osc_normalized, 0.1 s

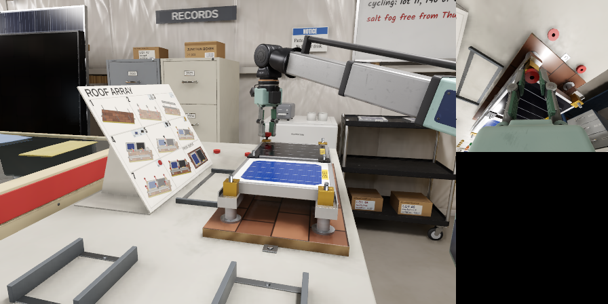R 410 678 1000, 0 0 -100, 77 -64 -1, 26. Base. Camera -542 378 1157, 89 41 -22, 42 -91 0

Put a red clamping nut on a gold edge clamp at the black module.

[0.000, 0.000, -0.009, 0.000, 0.000, 0.000, 0.68, 0.000, 0.000, 0.000]
